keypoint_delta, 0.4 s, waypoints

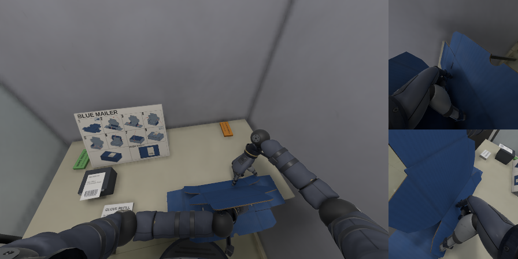R 237 640 281, 30 93 -20, -92 23 -32, 71, tips 15 -12 123, 12 104 124, 6 44 75, -10 40 66, -22 39 60. L 178 689 207, -7 80 59, -99 2 -14, 66, tips 14 10 123, 15 -99 126, 6 -44 75, -10 -40 66, -21 -39 60. Base. Camera 704, 0 73 69, 100 0 0

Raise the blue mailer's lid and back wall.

R498518493510494500506498488t501501501i509506499m500500500r500500499l501500500 L498509504501499498492502498t507499500i503504501m500500500r500500500l499500501 B500500501
